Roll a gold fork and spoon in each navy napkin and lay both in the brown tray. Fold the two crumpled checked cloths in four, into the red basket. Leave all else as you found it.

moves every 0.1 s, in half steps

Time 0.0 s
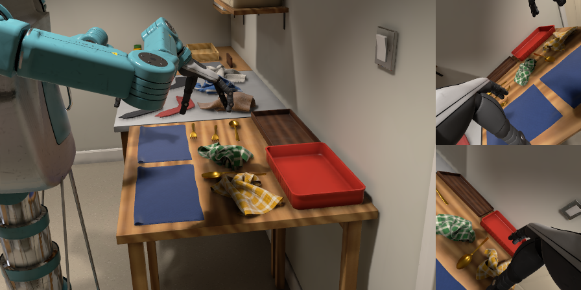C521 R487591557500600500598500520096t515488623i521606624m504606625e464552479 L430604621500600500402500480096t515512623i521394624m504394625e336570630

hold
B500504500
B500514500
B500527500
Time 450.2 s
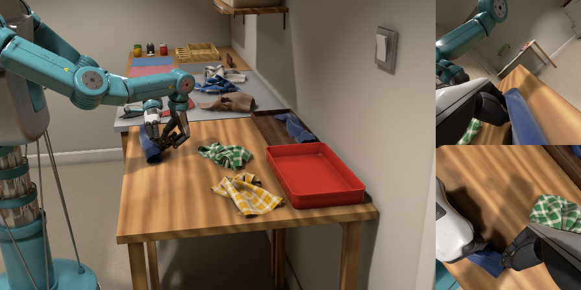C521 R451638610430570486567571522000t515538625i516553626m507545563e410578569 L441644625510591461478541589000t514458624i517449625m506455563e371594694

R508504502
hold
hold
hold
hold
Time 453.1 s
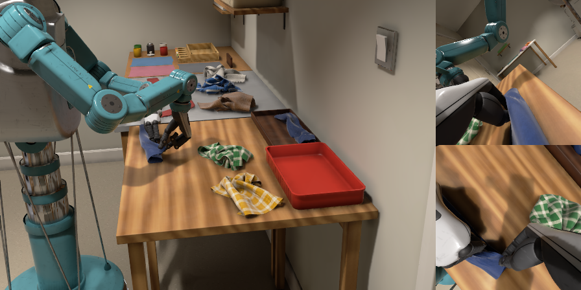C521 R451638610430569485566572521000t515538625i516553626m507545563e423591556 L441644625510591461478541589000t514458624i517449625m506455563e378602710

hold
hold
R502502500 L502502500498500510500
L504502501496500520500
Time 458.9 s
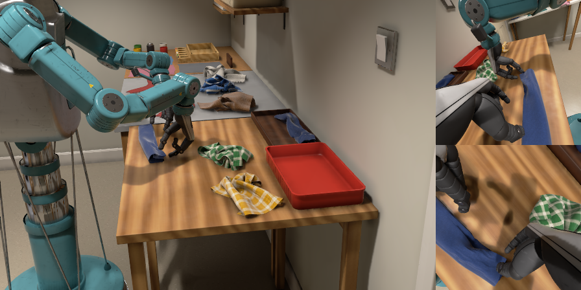C521 R453641611430569485566572521013t515527624i515567625m507543574e423591558 L443631648468594487429485569036t515489624i515418625m506456574e392585723

hold
L500498500500500500500
R502500500 L500500500500498500500
R512496502 L497500503502492498500
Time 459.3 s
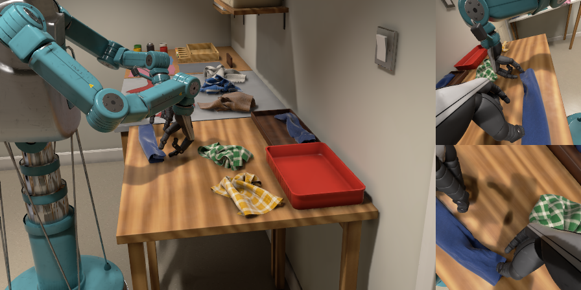C521 R453641611430569485566572521013t515527624i515567625m507543574e423591558 L443631648468594487428485568036t515489624i515418625m506456574e392585723

R520492504 L492498509507486497500
R515488507503498495500 L489498512509482498500
R503486507506496491500 L489498512509480498500
R495488505506496489500 L490498510509480498500
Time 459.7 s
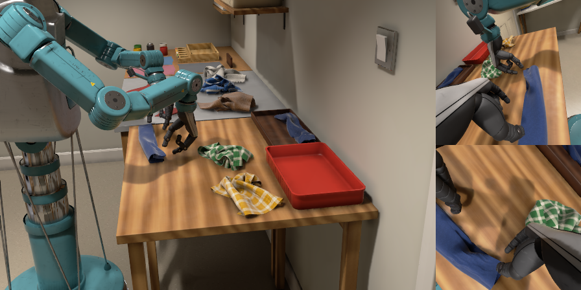C521 R456638612432572486568569524013t515527624i515567625m507543574e424590558 L441631650471595489420483558036t515489624i515418625m506456574e389586725

R495488505506496489500 L490498510509480498500
R497486503506494489500 L490498510509482498500
R497486505506494489500 L489498512509482498500
R497486505506496489500 L490498510509480498500
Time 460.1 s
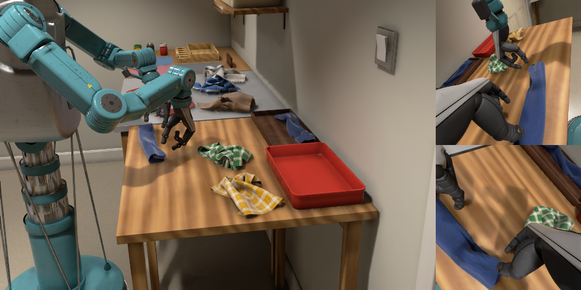C521 R455636613439578487573562530013t515527624i515567625m507543574e423590555 L439630652475596491413481545036t515489624i515418625m506456574e387587726

R497486505506496489500 L490498510509480498500
R497488505506496489500 L492498510509482498500
R495488505504494489500 L490498510509482496500
R495486503504494489500 L490498510509480496500
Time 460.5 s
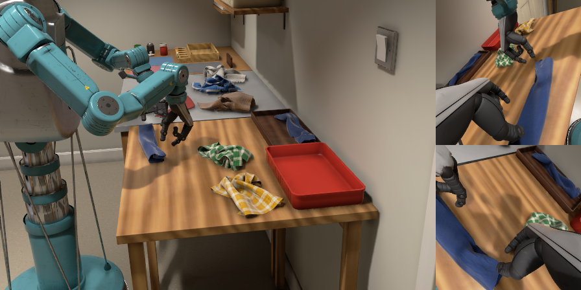C521 R455633614447584488577554535013t515527624i515567625m507543574e421591552 L437630655478597494407481530036t515489624i515418625m506456574e386588727

R497488503506496489500 L490498510507482497500
R497492503 L495500505504490499500
hold
R500500500 L500500500
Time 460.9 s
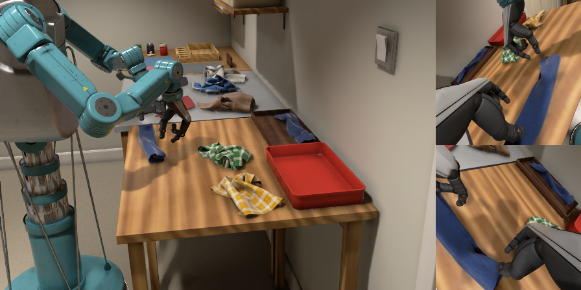C521 R454631615451587490579549538013t515527624i515567625m507543574e420591550 L436630656480598495404481521036t515489624i515418625m506456574e385589726

hold
hold
hold
R489500504502500490500t500494500i500505500 L495502505501494496500t500505500i500494500
R476500509502502480500t500489500i500511500 L489504512504486493500t500507500i500492500
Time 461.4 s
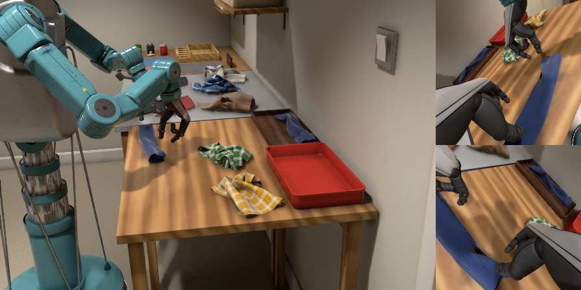C521 R453632615455589490581545538017t515524624i515569625m507543574e419592550 L435630657482598495403483518039t515490624i515416625m506456574e384589726

R467498511503504476500t500484500i500516500 L485506515504484493500
R467496513505504477500t500485500i500515500 L486506516504484493500i500497500
R469498512505504478500 L488506516504484493500
R469498510503504478500 L486504516504484491500e486504507
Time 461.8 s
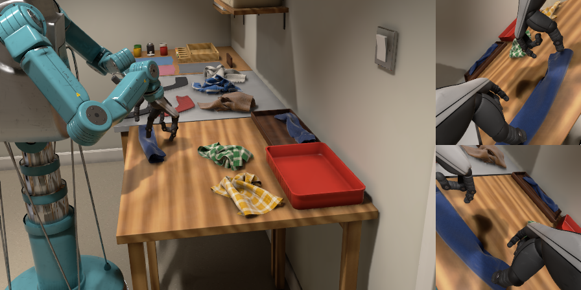C521 R447631618471595494589529536041t515509625i515586625m507543574e414595546 L433631660488599496401488506047t515496624i515411625m506456574e380591728

R469500512503504476500 L486504516504486491500
R469500512505504477500 L486504516504486493500
R471502510505504478500 L487504514504484493500
R474504509503502478500 L487506514504484491500
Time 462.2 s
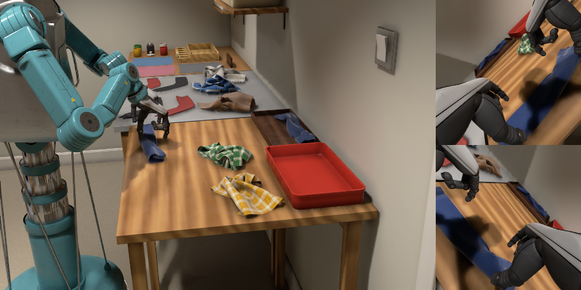C521 R441632621488599498593512534042t515507624i515586625m507543574e408599544 L430632663495600498400495494047t515496624i515411625m506456574e376593729

R476508509503502478500 L487506514504484491500
R478510508505502478500 L489506514504486493500
R487508503503502486500 L494502509503492497500
R496504501
